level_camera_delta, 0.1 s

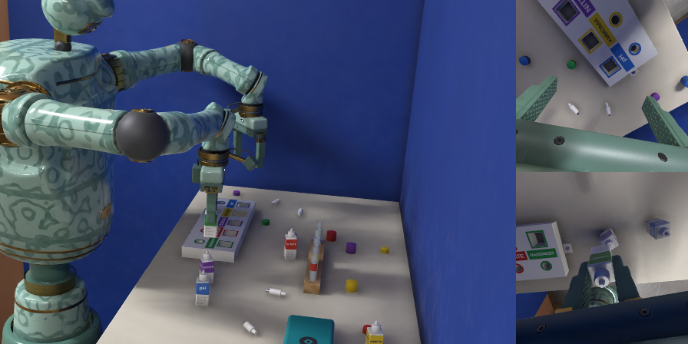R -74 572 1425, -1 100 0, -1 0 -100, 27. L 2 556 1819, 0 100 0, -51 0 86, 110. Base. Camera 731, 2 31 95, 100 -5 0

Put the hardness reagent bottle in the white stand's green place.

R512511558501507500474 L504500513501497500500 B500500500
